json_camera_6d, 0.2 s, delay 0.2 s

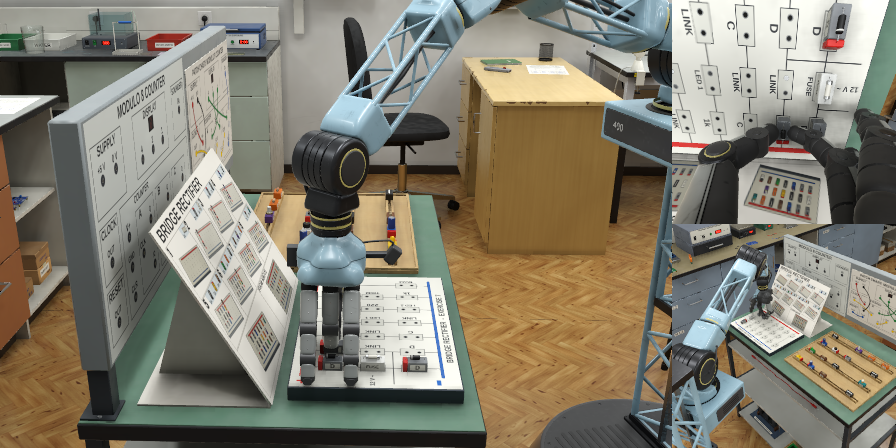R -6 173 1185, 1 93 36, -4 36 -93, 10, tips 0 -19 174, 30 99 175, 0 15 177, -30 99 175. Camera 630, -1 -94 -35
{"arm": {"position": [-0.006, 0.173, 1.185], "rotation": [0.999, 0.007, -0.037, -0.037, 0.360, -0.932], "gripper": 0.010, "thumb": [0.000, -0.019, 0.174], "index": [0.030, 0.099, 0.175], "middle": [0.000, 0.015, 0.177], "ring": [-0.030, 0.099, 0.175]}}

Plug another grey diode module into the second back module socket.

{"arm": {"position": [-0.007, 0.173, 1.184], "rotation": [0.999, 0.006, -0.036, -0.036, 0.362, -0.931], "gripper": 0.009, "thumb": [0.000, -0.020, 0.174], "index": [0.030, 0.099, 0.175], "middle": [0.000, 0.015, 0.178], "ring": [-0.030, 0.099, 0.175]}}
